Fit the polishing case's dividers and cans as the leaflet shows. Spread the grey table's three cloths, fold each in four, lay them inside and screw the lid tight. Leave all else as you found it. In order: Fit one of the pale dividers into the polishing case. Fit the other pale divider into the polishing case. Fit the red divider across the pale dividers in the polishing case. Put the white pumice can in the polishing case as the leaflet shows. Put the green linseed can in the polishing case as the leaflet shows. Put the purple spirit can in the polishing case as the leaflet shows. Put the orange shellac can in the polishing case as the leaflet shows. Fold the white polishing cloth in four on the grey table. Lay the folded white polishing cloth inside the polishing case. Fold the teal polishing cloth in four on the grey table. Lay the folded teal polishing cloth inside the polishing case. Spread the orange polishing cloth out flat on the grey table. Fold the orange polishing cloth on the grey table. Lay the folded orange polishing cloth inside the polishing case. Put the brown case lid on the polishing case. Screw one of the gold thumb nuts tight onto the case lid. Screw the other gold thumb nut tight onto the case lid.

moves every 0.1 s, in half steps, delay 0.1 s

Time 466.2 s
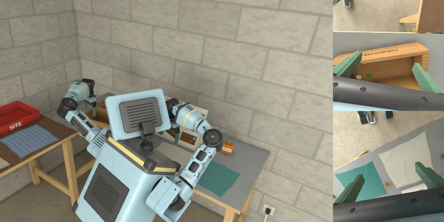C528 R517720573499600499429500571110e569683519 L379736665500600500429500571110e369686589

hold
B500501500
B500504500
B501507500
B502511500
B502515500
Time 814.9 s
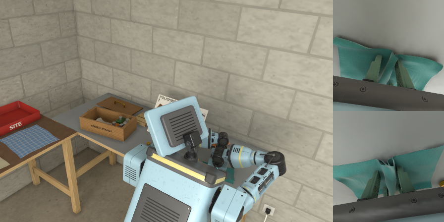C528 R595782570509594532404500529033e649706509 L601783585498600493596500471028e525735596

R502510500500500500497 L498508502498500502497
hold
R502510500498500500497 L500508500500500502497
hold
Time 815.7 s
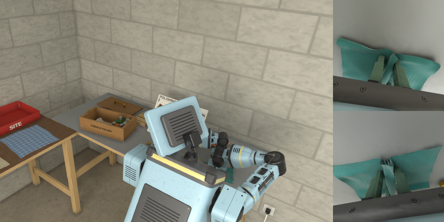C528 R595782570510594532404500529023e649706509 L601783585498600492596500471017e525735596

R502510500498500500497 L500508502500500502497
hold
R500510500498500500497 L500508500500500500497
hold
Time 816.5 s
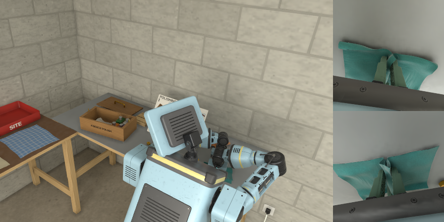C528 R595782570510594532404500529013e649706509 L601783585498600492596500471005e526735596

R500510500498500500497 L500508500500500500497
hold
R502510500498500500497
hold
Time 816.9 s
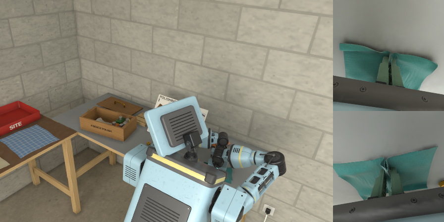C528 R594782570510594532404500529008e648706509 L601783585498600493596500471003e525735596

hold
R502510498498502500497
R502510498498502500497
R502508498498500500497
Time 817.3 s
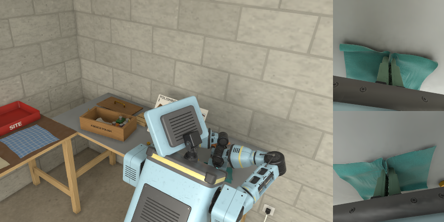C528 R594782570510594532404500529003e648706509 L601783585498600493596500471003e525735596

hold
hold
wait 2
R502506500 L500506502
R502502500e498494500 L500502502
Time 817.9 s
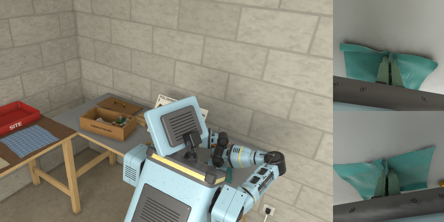C528 R594782570510594532404500529003e648706509 L601783585498600493596500471003e525735596

R502494498e498490498 L500494502e498490502
R500486498e502490494 L500486500
R500476500e500486494 L500476500
R500472500 L500472500
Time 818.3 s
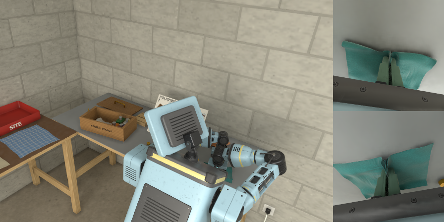C528 R595780570510595531404500529002e648704508 L601780585498600492596500471003e525733596

R500470498 L500470500
R498468498500498500500 L498468500
R498462498 L498462498498498502500
R498460496498498500500 L498460498
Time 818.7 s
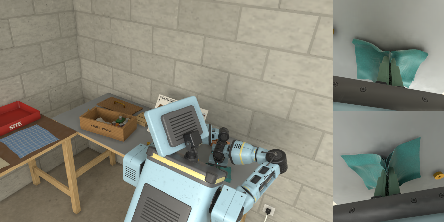C528 R594772570510594531404500528002e648700506 L600772585497600492596500472003e526729596

R498458496498498502500 L496458498500496500500
R498456496498496502500e498476486 L496456498500496500500
R498456496498496500500 L496456498498496500500
R498456496498496500500 L496454496498496500500e494466500
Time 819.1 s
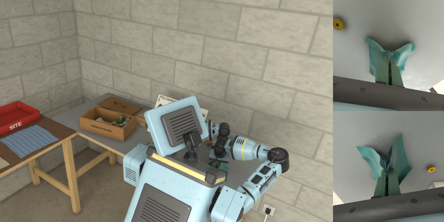C528 R594762569508595530403500526002e648696503 L600763585497600491597500475003e526725596

R498458494498492500500 L492456496498492500500e490454502
R498456492498486500500 L490456494498486500500e490462502
R498458490498478500500 L486458490498480500500e490474504
R498462488498474500500e506494488 L484460488498474500500e484478506
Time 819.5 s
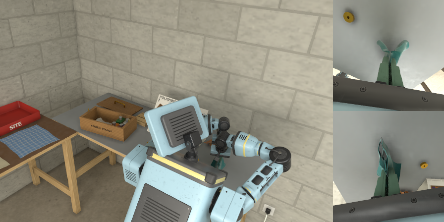C528 R594753568505595530401500516002e649692500 L597753583499599490599500485003e523717596

R498462486498470500500e511496480 L482462486496470500500e480470505
R500464486496466500500e511498478 L480462483496468500500e476462505
R500462484496466500500 L478460483496466502500e472468505
R500460484496466500500 L478460481496466500500e480470503
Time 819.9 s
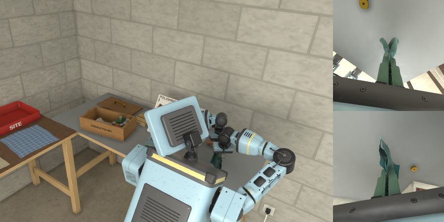C528 R594743564497596528401500488002e651692495 L592743579502599487599500513003e518710598

R500462486496466498500 L480462483496466500500e476480505
R498464488496466498500 L480464483496466500500e480480503
R496466490496466498500 L478464483498466500500
R496470490496466498500 L478468483498466500500
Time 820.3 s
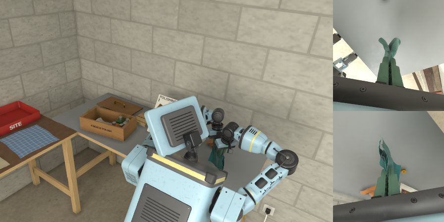C528 R593736562492597524406501465002e652692494 L588737576505599486594500535003e513705598

R496470494496466498500 L478468483496466498500
R496472496496466498500 L478470483496466498500
R494474496496466498500 L478470485496466498500
R494472496498466498500e494494506 L478472483496466498500
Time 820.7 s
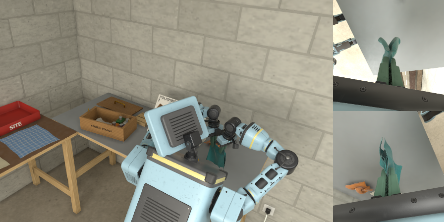C528 R592730560487597519419501442002e652692495 L584730572511598485581500558003e507701599

R494472496498466498500e492492508 L478472483496466498500
R494474496496466496500e490494512 L480472483496466498500
R496478498496470498500 L482476488498470498500
R498480498498476498500 L484480490498476498500
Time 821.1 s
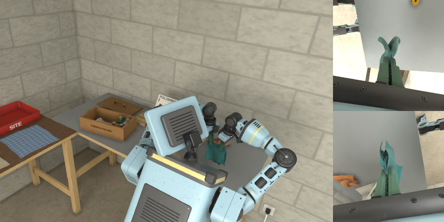C528 R591724560485598514436501424002e650691497 L579724569516598487564500577003e501696599

R498488498498484498500 L490484492498484500500
R498492498498490498500 L494490496498490500500
L496496498
hold
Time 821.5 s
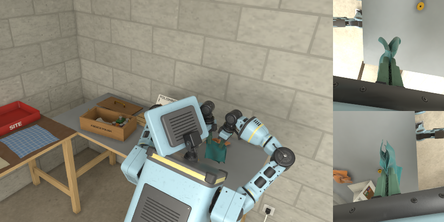C528 R591721559484598511442500418002e649691498 L578722567518597487557500582003e499695599

R502502500500500500500
hold
hold
hold
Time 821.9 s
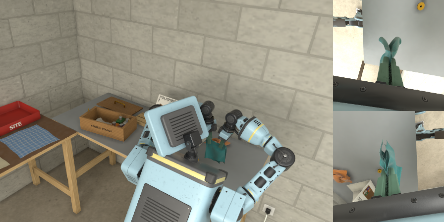C528 R591722559484598511443500418002e649691498 L578722567518597487557500582003e499695599

hold
R502500500
hold
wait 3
B500502500
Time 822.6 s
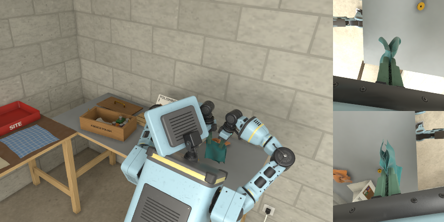C528 R591721559484598511443500418002e649691498 L578722567518597487557500582003e499695599

B501504501
B501506501
B501508501
B501510501
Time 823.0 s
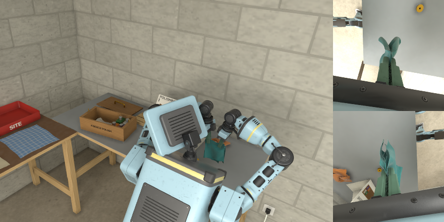C528 R589721561484598511443500418002e647691500 L576722569518597487557500582003e497695601

B502511502
B502513502
B503515502
B503517503
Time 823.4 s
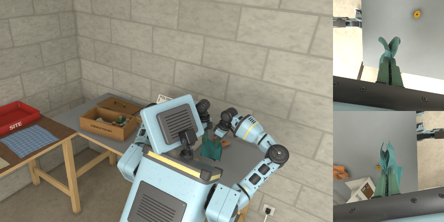C528 R583721566484598511443500418002e643691505 L570722574518597487557500582003e492695605

B503518503
B503520503
B503522503
B503524504
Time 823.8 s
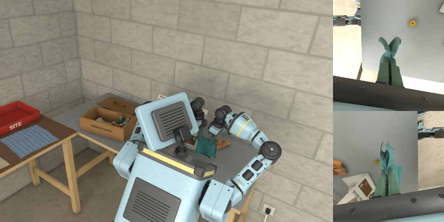C528 R576721572484598511444500417002e636691512 L563722579518598487556500583003e484695610

B504525504
B505526504
B505528504
B504529504
